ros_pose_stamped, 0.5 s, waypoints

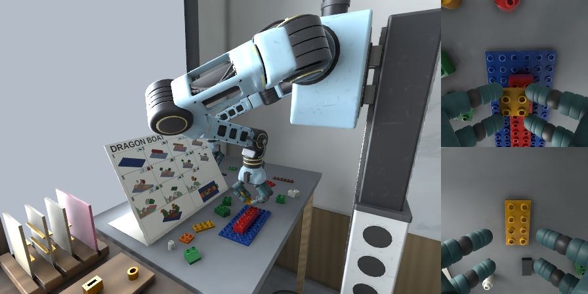R 566 -182 33, 0 0 -100, -12 -99 0, 40, tips 19 -28 113, 19 28 113, -19 28 113, -19 -28 112. L 233 66 46, 0 -1 -100, -100 0 0, 20, tips 19 17 109, 19 -18 109, -19 -18 109, -19 18 109. Base. Camera -44 688 421, 52 -81 -26, -84 -54 0
right_pose: {position: {x: 0.5657, y: -0.1819, z: 0.0331}, orientation: {x: -0.998, y: 0.061, z: -0.001, w: 0.000}}
right_gripper: {position: 0.0405}
right_thumb: {thumb_x: 0.0186, thumb_y: -0.0283, thumb_z: 0.1125}
right_index: {index_x: 0.0186, index_y: 0.0284, index_z: 0.1125}
right_middle: {middle_x: -0.0186, middle_y: 0.0284, middle_z: 0.1127}
right_ring: {ring_x: -0.0186, ring_y: -0.0281, ring_z: 0.1124}
left_pose: {position: {x: 0.2334, y: 0.0656, z: 0.0461}, orientation: {x: 0.708, y: -0.706, z: 0.005, w: 0.002}}
left_gripper: {position: 0.0195}
left_thumb: {thumb_x: 0.0185, thumb_y: 0.0174, thumb_z: 0.1088}
left_index: {index_x: 0.0186, index_y: -0.0183, index_z: 0.1095}
left_middle: {middle_x: -0.0186, middle_y: -0.0181, middle_z: 0.1092}
left_ring: {ring_x: -0.0186, ring_y: 0.0178, ring_z: 0.1092}
base: {forward: 0.0000, left: 0.0000, turn_left: 0.000}

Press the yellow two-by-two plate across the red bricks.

right_pose: {position: {x: 0.5657, y: -0.1817, z: 0.0332}, orientation: {x: -0.998, y: 0.061, z: -0.001, w: 0.001}}
right_thumb: {thumb_x: 0.0186, thumb_y: -0.0289, thumb_z: 0.1128}
right_index: {index_x: 0.0186, index_y: 0.0291, index_z: 0.1129}
right_middle: {middle_x: -0.0186, middle_y: 0.0286, middle_z: 0.1126}
right_ring: {ring_x: -0.0186, ring_y: -0.0282, ring_z: 0.1123}
left_pose: {position: {x: 0.2235, y: 0.1156, z: 0.0437}, orientation: {x: 0.718, y: -0.696, z: 0.001, w: 0.001}}
left_gripper: {position: 0.0048}
left_thumb: {thumb_x: 0.0185, thumb_y: 0.0094, thumb_z: 0.1038}
left_index: {index_x: 0.0186, index_y: -0.0054, index_z: 0.1015}
left_middle: {middle_x: -0.0186, middle_y: -0.0061, middle_z: 0.1012}
left_ring: {ring_x: -0.0186, ring_y: 0.0058, ring_z: 0.1012}
base: {forward: 0.0001, left: 0.0000, turn_left: 0.000}
